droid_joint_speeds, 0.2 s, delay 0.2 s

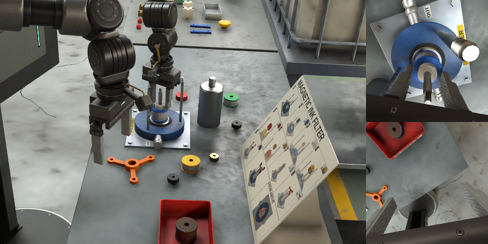R joints 132 24 -129 89 -72 38 148, 564 -266 283, 0 0 -100, 0 -100 0, 110. L joints 114 31 -122 121 -63 8 78, 455 231 102, 0 0 -100, -99 14 0, 46. Torso joints 661. Base. Camera 1039 -1116 947, -30 80 -53, 92 38 5

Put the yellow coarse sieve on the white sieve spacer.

[0.01, -0.01, -0.01, -0.02, -0.01, 0.02, -0.02, 0.00, 0.57, 0.02, 0.13, -0.06, -0.17, 0.66, -0.06, 0.58, -0.007, 0.000, 0.000, 0.00]
